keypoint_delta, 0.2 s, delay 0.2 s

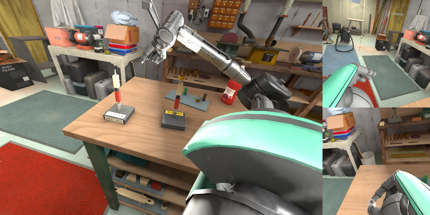R -69 129 560, -65 71 26, 38 2 92, 2, tips 16 35 125, 16 59 126, 7 44 69, -10 41 61, -21 40 55. L -344 85 111, 10 66 75, 95 15 -27, 96, tips 15 12 123, 21 -106 124, 4 -106 125, -13 -107 122, -28 -104 102. Base. Head -52 30. Camera 1320, 5 56 83, 100 -9 0

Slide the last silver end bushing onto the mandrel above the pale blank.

R421505458497499485490499478t500504499i501495499m500500500r500500500l500500500 L500500500 B500500500 E500500
